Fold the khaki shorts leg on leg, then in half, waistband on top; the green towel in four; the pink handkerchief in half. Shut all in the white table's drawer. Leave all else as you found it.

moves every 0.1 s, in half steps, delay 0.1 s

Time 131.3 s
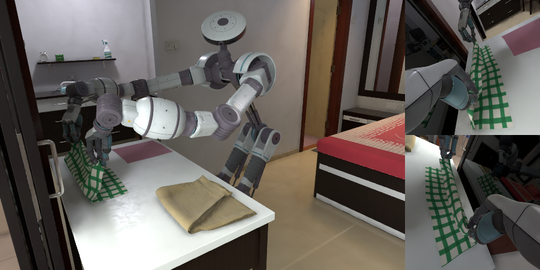C518 R342606581500600500485500401000t521553651i531568654m506568653e399565703 L403605499497600502579503439000t523449651i531430654m506433652e519577525

R514514507 L527516514498506499500
R513514509503498499500 L530516513498506499500
R513514509503498499500 L530518513499506497500
R513516509504500498500 L527520514501506498500
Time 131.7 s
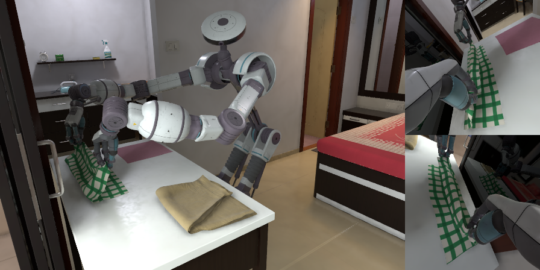C518 R345609583500600502486502401000t521553651i531568654m506568653e399567705 L408609501498600501576502435000t523449651i531430654m506433652e525581524

R512516508504500498500 L524520514501506498500
R510516507 L524520511499506497500
R510516507503498499500 L522520510498506499500
R508518506 L518522510498506499500
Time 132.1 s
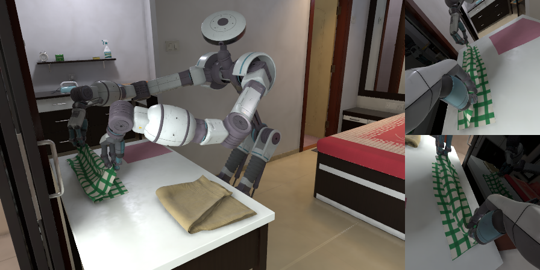C518 R347612584501600504486504401000t521553651i531568654m506568653e399568707 L413613504499600501574501432000t523449651i531430654m506433652e530585524

R505518503504500501500 L513522506500506500500
R503520502 L508524503501506498500
R502522501503500499500 L504524501501506498500
R500524500 L500524500
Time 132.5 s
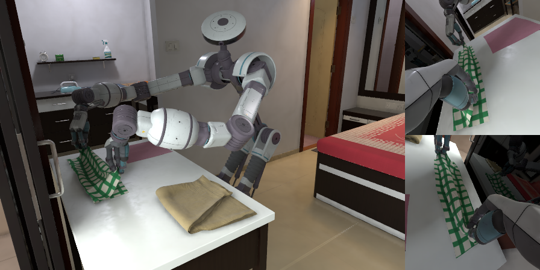C518 R348615585501600507487507401000t521553651i531568654m506568653e399570707 L416617506499600500571501429000t523449651i531430654m506433652e532587524

R498526499 L500526500498504499500
R497526498 L498528499
R497528498 L498528499
R495526497e502504497 L497526501500502500500
